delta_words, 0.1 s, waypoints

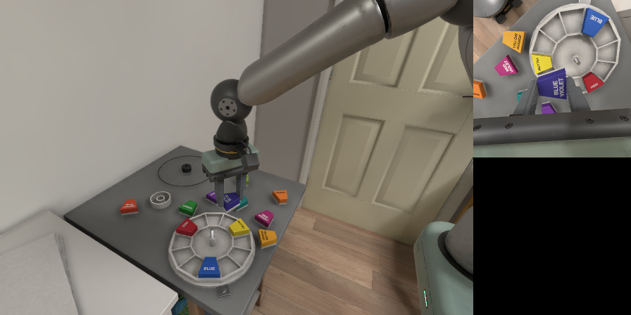R -5 353 420, 0 100 0, -88 0 -47, 39. Base. Camera 1302, 1 51 86, 100 -3 0

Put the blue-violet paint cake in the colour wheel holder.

R left 60 down 40 near 80 ccw 27 close 2 B500500500
